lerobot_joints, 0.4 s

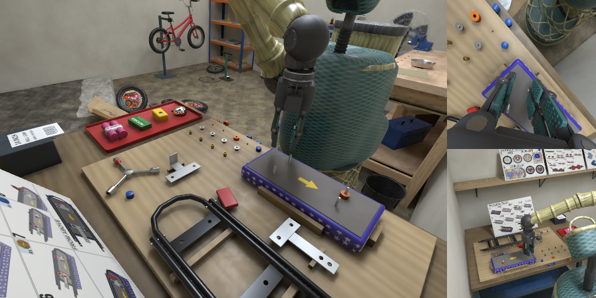R joints 144 11 64 110 -40 -68 41, 524 146 112, 0 1 -100, -57 82 1, 32. Torso joints 403. Camera 978 428 415, -55 -62 -56, -77 64 5
{"j1.pos": 143.6, "j2.pos": 11.3, "j3.pos": 64.5, "j4.pos": 109.7, "j5.pos": -40.3, "j6.pos": -67.8, "j7.pos": 40.5, "grip.pos": 29, "t1.pos": 402.7}

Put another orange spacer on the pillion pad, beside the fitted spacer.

{"j1.pos": 141.6, "j2.pos": 21.5, "j3.pos": 63.8, "j4.pos": 117.4, "j5.pos": -46.4, "j6.pos": -69.8, "j7.pos": 25.7, "grip.pos": 29, "t1.pos": 403.0}
